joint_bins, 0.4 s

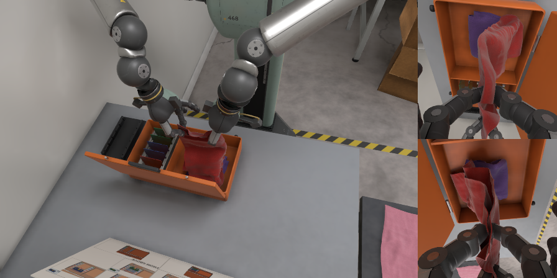R joints 129 32 -126 100 -51 37 -15, 549 -107 235, -2 32 -95, -100 0 2, 0, tips 0 -8 145, 23 77 145, 0 6 148, -23 78 145. L joints 131 14 -129 96 -36 40 3, 546 -10 241, -3 -32 -95, 100 1 -4, 0, tips 0 12 143, 23 -78 145, 0 -4 144, -23 -87 141. Torso joints 671. Base. Camera 967 165 896, -51 -23 -83, -29 95 -9

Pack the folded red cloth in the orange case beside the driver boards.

120 130 129 143 126 123 137 0 128 128 128 128 128 128 128 128 128 128 128 128 120 127 130 140 125 124 135 0 128 128 128 128 128 128 128 128 128 128 128 128 128 128 128 128
